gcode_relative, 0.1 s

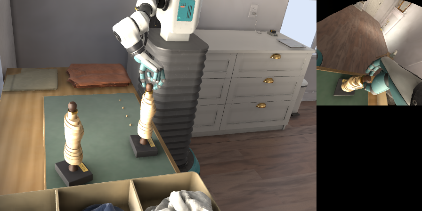R 587 -331 305, -1 0 -100, 38 93 0, 27, tips 15 26 125, 24 68 126, 6 67 125, -10 41 66, -22 39 59. Base. Camera 1643 -699 822, -82 32 -47, 30 95 11

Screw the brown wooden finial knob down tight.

G91 G1 X0.0 Y0.0 Z0.0 A0.1 B0.0 C-0.5 S20.4
M100 (thumb) 0.0 -4.8 -0.7
M100 (index) 0.3 -4.5 -0.1
M100 (middle) 1.0 -3.5 0.1
